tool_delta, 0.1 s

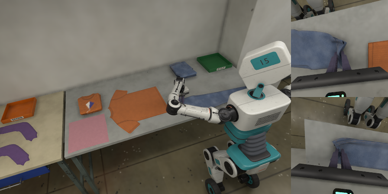R 850 1120 1256, -11 99 -2, -95 -11 -30, 11. L 225 1119 1115, 11 99 3, -95 11 -29, 15. Base. Camera 1936, -5 67 74, 100 8 0

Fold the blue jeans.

R500503503499500500496 L500498504500500500492 B500500500
